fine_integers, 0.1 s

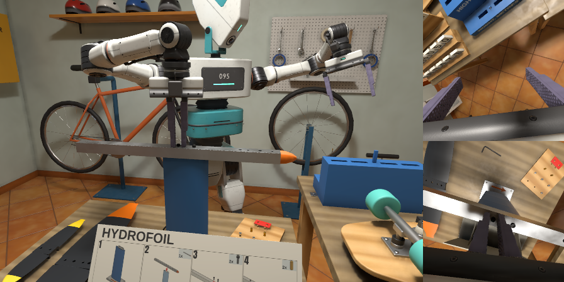R 482 -326 400, 0 0 -100, 44 90 0, 16. L 457 392 481, 34 8 -94, -80 -50 -33, 128. Base. Camera 1102 -547 588, -86 44 -27, 46 89 1
48234,-32606,40006,7066,30592,-9,1591,45745,39231,48061,-25033,14192,-3835,12800,0,0,0

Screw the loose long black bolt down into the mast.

48256,-32652,40008,898,31379,-4,0,45757,39234,48035,-25033,14193,-3832,12800,13,-3,1
